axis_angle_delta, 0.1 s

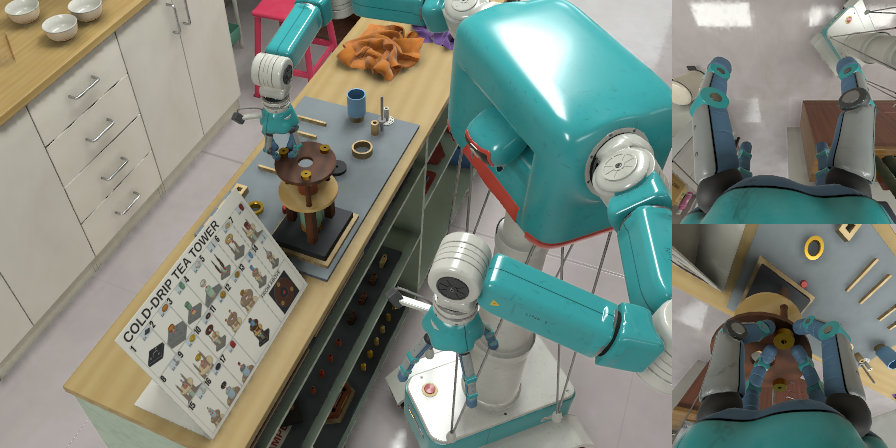R 463 -313 1068, 0 0 -100, -83 -56 0, 31, tips 0 -22 123, 22 0 123, 0 22 123, -22 0 123. L 405 398 1213, 0 0 -100, 0 -100 0, 126, tips 0 73 123, 73 0 123, 0 -73 123, -73 0 123. Base. Camera 710 884 2118, -20 -65 -73, -94 34 -5

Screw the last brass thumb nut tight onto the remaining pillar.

right position: 0.0 0.0 0.1; rotation: 0.00 0.05 1.00 1.0; gripper: 3.1; thumb: 0.0 0.0 0.0; index: 0.0 0.0 0.0; middle: 0.0 0.0 0.0; ring: 0.0 0.0 0.0
left position: 0.0 0.0 0.0
base: 0.0 0.0 0.0
